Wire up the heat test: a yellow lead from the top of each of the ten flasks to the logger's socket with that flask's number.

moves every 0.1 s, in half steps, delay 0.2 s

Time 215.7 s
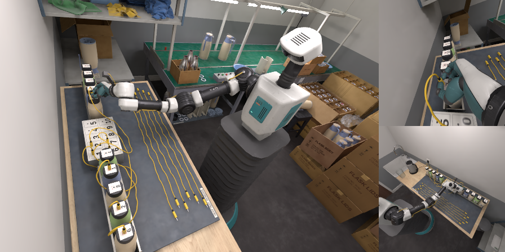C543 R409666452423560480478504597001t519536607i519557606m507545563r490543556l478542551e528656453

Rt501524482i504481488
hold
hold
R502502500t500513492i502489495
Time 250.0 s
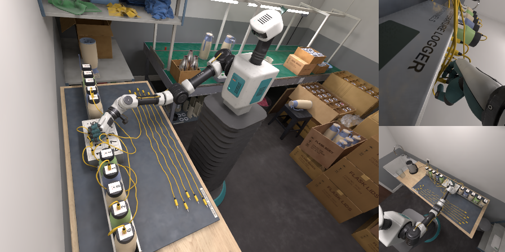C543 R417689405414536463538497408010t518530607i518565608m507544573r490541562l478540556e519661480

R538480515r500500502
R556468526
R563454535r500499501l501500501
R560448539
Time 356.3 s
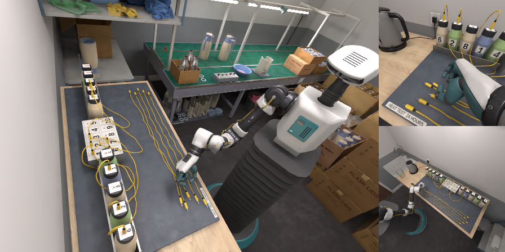C543 R537692355521585451414493450010t518529606i518565608m507543574r490540566l479539560e604690436

R496540482505478498500
R494532487503492499500
R496516492
R501504498
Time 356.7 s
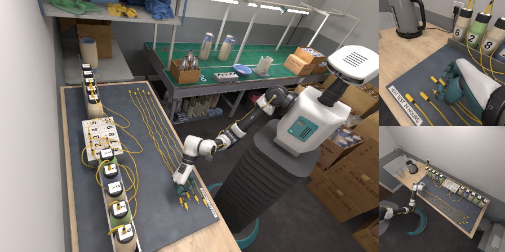C543 R539702350535587466430500428010t518529606i518565608m507543574r490540566l479539560e599687431

R502498501499500502500
hold
hold
hold
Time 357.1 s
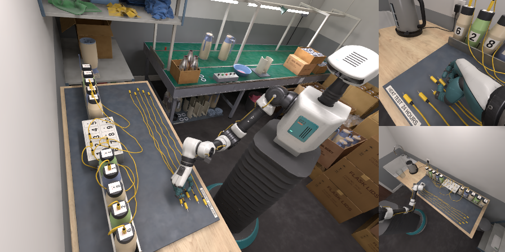C543 R538704350535587466431500428010t518529606i518565608m507543574r490540566l479539560e599687430

R499502497500510500500
R495508496500522500500
R492514493500534500500
R488518491500544500500
R486520491502546501500
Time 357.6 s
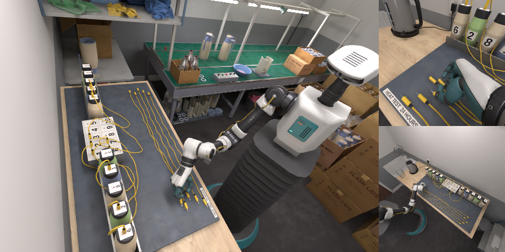C543 R537705349533587464427500431010t518529606i518565608m507543574r490540566l479539560e601688429

R488522491502546501500
R493520495500536500500
R497520497499526502500
R498518499501514503500
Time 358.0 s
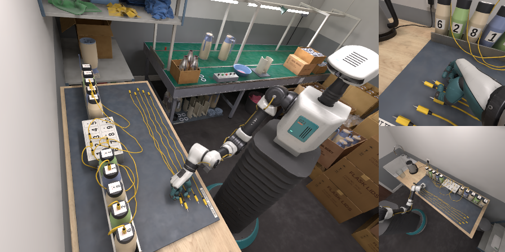C543 R534710347520587456409500460010t518529606i518565608m507543574r490540566l479539560e609690424

R501514498
R496510499
R494506498500500500500t500500501
R494506498
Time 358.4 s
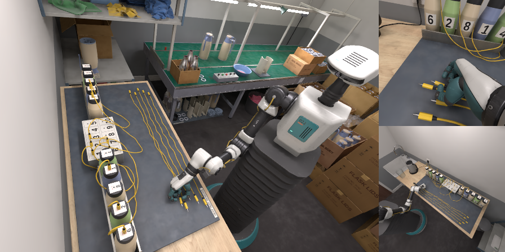C543 R533714347514588454404500471010t518529606i518565608m507543574r490540566l479539560e613691422

R498508499
R502510501
R506512502
R507516503t499501500
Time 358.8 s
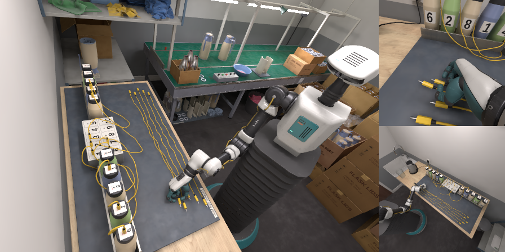C543 R531716346514588454404500471010t518529606i518565608m507543574r490540566l479539560e612691422

R507522503
Rt498500501
hold
Rt498501500i500498500
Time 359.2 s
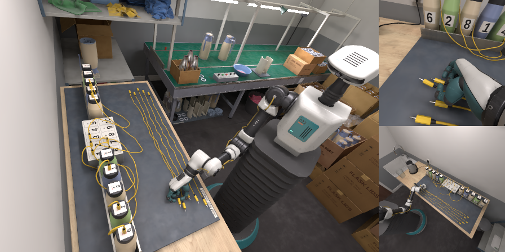C543 R531716347513587453404499471009t519530605i518565607m507543574r490540566l479539560e613691422

Rt499505499i501495499m500500497r500500497l500500498
Rt499508497i501492497
Rt499511496i501490496m500500497r500500497l500500497
Rt499510497i501491497m500500497r500500497
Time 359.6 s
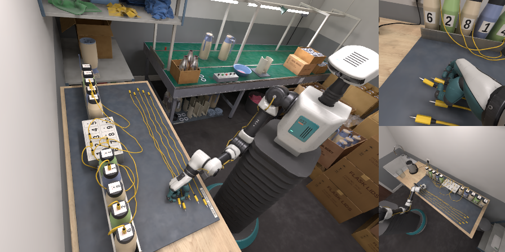C543 R531716347513587453404498471007t519531605i518563606m507543574r490540566l479539559e613691422

Rt499509498m500500497l501500498
Ri501492498m500500497r500500497l501501498
Rt500509496i502491497m500500497r500500497l501501498
Rt500510496i502490497m500500497l500500498
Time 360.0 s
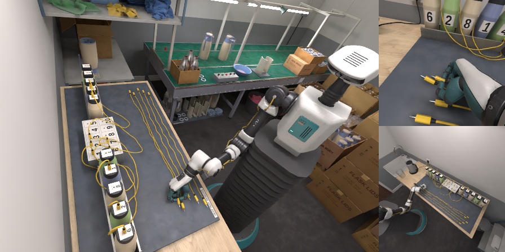C543 R531717347513588453404498471000t520537603i519559604m507544570r490540562l479539556e613691422

R504512500m500500497r500501497l500500498
R505502498
R503494497t499511495i501489495m500501498l500501498
R503484497
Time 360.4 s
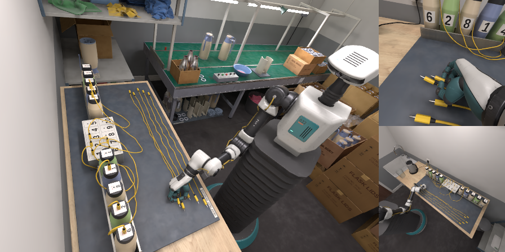C543 R531717347513587453404499471000t520538604i520559606m507544565r490540559l479540554e613691422

R501466496t500511494i501488494m500501498r499501499
R501446496t500508496i501492496l500501499
R501436498507492511500t500504498i501495498r500501499
R501434498516482525500r500501499
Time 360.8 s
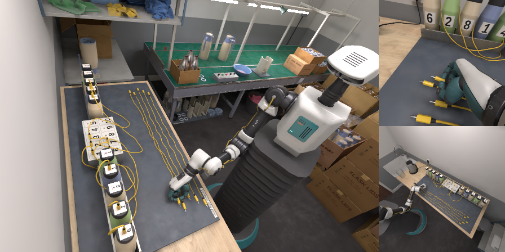C543 R531714347514588454404500471000t518538605i518558607m507545563r490541557l479541552e612691422

R494440500523476534500
R484446503526472540500r500501499
R474452505527470542500
R467458507527470542500
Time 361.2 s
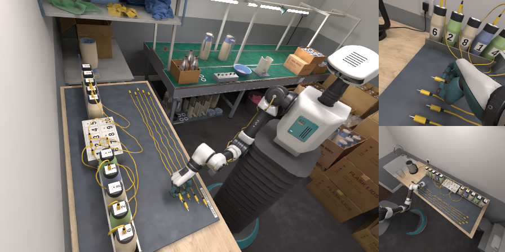C543 R530702347505593464409489461000t518537605i518558607m507545562r490542556l478542551e611689417

R465462508525472541500
R462466509525472541500t500505498
R462468509527472542500t500507497i501493497
R460468511527472542500t500505498i501495498
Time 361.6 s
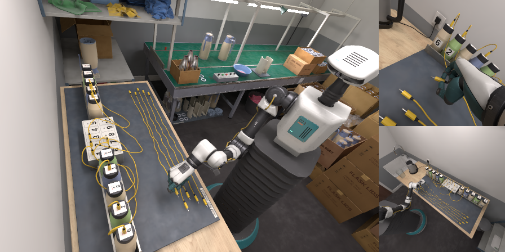C543 R523693349482596480425474439000t518537605i518558607m507545562r490543556l478542551e608687415

R460470511527472542500t500506497i501494497
R460470511527470542500t501508496i502493496
R460472511527470542500t501509495i502492495
R460474511527472542500t501510494i502490494
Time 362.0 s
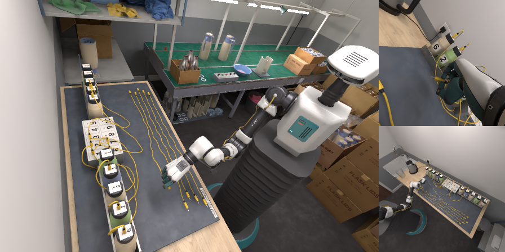C543 R513687351457590492448468421000t518537605i518558607m507545562r490543556l478542551e603685415

R459474512527472542500t501512494i501489494
R460474511527472542500t501512493i502488493
R459472512527470542500t501513493
R462474511525470541500t501511494i502489494
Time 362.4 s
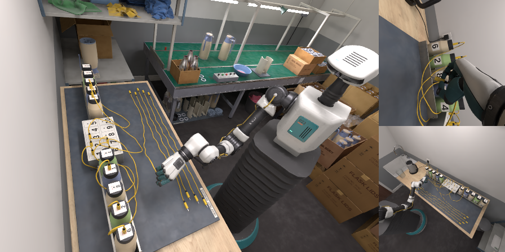C543 R503682354433574497476474407000t518538605i518558607m507545562r490543556l478542551e598684419

R463474512524472539500t502512493i498489493
R467478509521476536500t503513492i497489493
R473480509517482528500t502509495i498492496
R480486507514486520500t502505498i498495498
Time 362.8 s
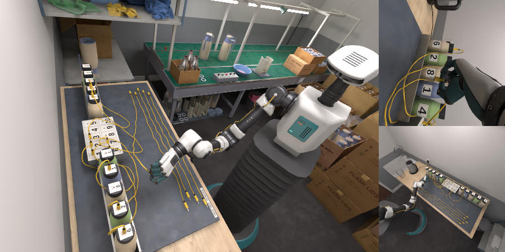C543 R493676356415552493502489401000t517538606i522558607m507545562r490543556l478542551e592682424

R488488504508492512500i500495498
R496492500504496506500t501505497
hold
hold
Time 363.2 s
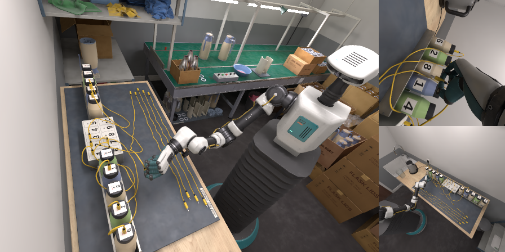C543 R488673357409540488513499401000t519538606i519558608m507545562r490543556l478542551e589681427

R504496501
hold
B499498500
B498494500
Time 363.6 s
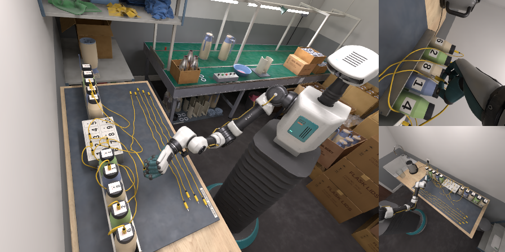C543 R487673357409539488514500401000t519537606i518558608m507545562r490543556l478542551e588680427

B497489500
B496485500
B495481500
B494476500
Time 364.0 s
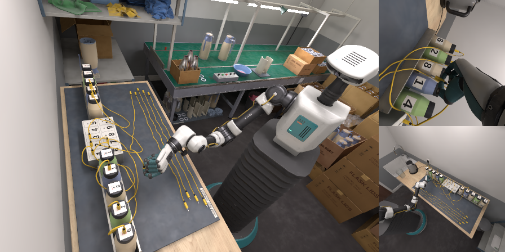C543 R486673359409539488513500401000t519537606i518558608m507545562r490543556l478542551e587680429

B493472500
B491469499
B490466499
B490464500
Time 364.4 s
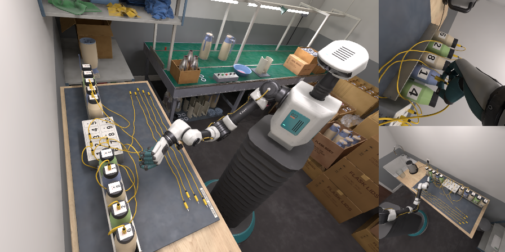C543 R481673368409539488513500401000t519537606i518558608m507545562r490543556l478542551e582680438

B490461500
B489458500
B488456499
B487455499
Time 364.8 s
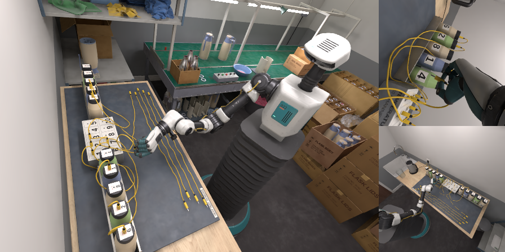C543 R473673383409539488513500401000t519537606i518558608m507545562r490543556l478542551e574680452

B487454500
B487453500
B487453499
B487453499
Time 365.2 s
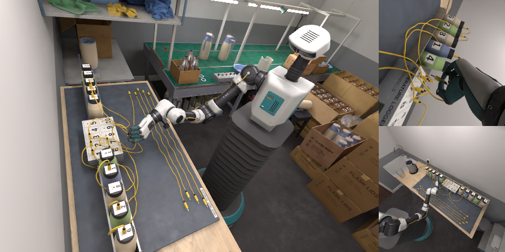C543 R463673399409539488513500401000t519537606i518558608m507545562r490543556l478542551e563680470

B488454500
B488454500
B488456500
B488458500
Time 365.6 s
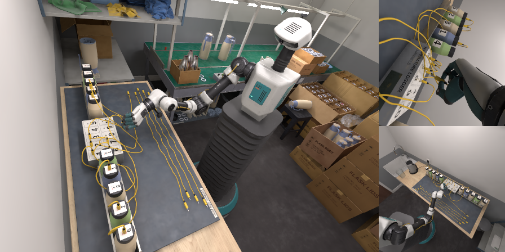C543 R451673420409539488513500401000t519537606i518558608m507545562r490543556l478542551e553680489

B489461499
B490463499
B491466500
B491468500
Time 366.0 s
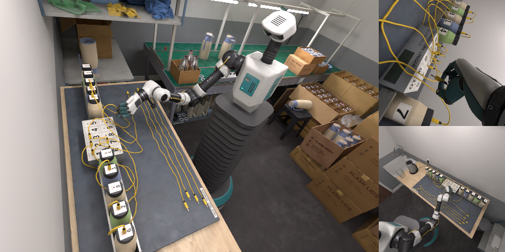C543 R441673437409539488513500401000t519537606i518558608m507545562r490543556l478542551e543681505

B492472500
B494477500
B495481500
B496484500
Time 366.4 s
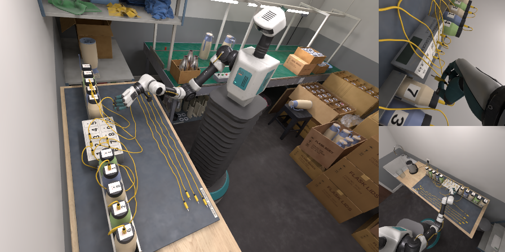C543 R434673450409539488513500401000t519537606i518558608m507545562r490543556l478542551e536681518

B497489500
B498494500
hold
Rt499505498i501495497
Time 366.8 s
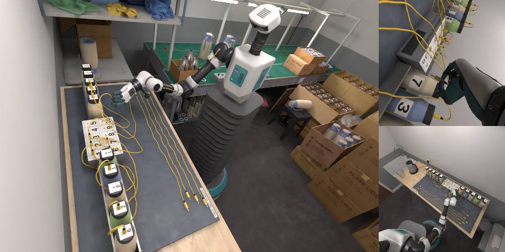C543 R431673456409539488513500401000t519537606i518558608m507545562r490543556l478542551e532681524

hold
hold
hold
hold
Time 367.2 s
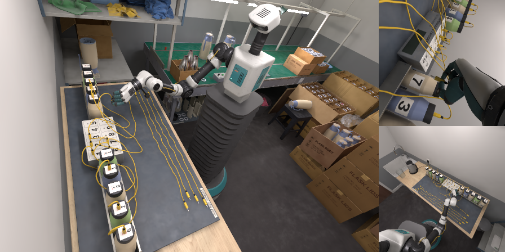C543 R431673456409539488513500401000t518537606i518558607m507545562r490543556l478542551e532681525

hold
hold
hold
hold
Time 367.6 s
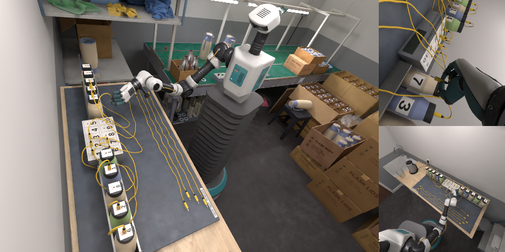C543 R430673456409539488513500401000t517537606i518558607m507545562r490543556l478542551e532680525

R508496484500498500500
R516498463500494500500
R527498439500490500500
R534500421500486500500
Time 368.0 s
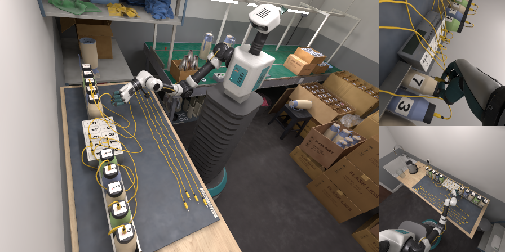C543 R431673455409539488513500401000t517537606i518558607m507545562r490543556l478542551e532680524

R539500406500482500500
R540502397500480500500
R535504394500480500500
R523506398500482500500
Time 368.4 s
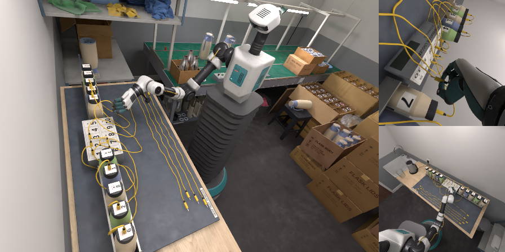C543 R437674439410539479523500403000t517537606i518558607m507545562r490543556l478542551e535679513

R501510415498484499500t501506497
R480512437498488499500t501507496i501493496
R470512461t502508496i502492496
R471506481499498502500t502510495i502491495
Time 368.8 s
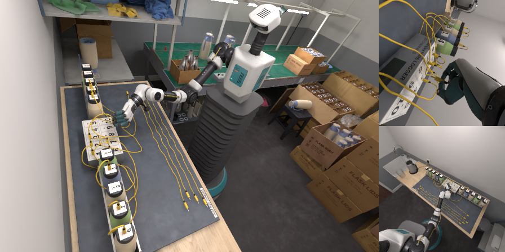C543 R441676418414539468535500406000t517537606i518558607m507545562r490543556l478542551e536672500

R485502494t502511494i502490494
Rt501510495i501491495
Rt501505497i501495497
hold
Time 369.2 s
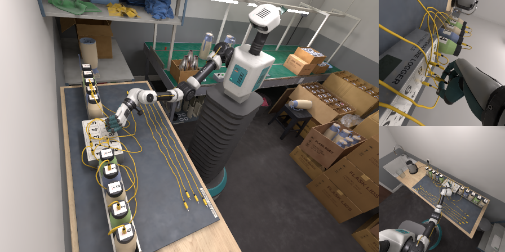C543 R435678412415539466537500407000t518538606i519558607m507545562r490543556l478542551e531665496

Ri501495497
hold
hold
hold
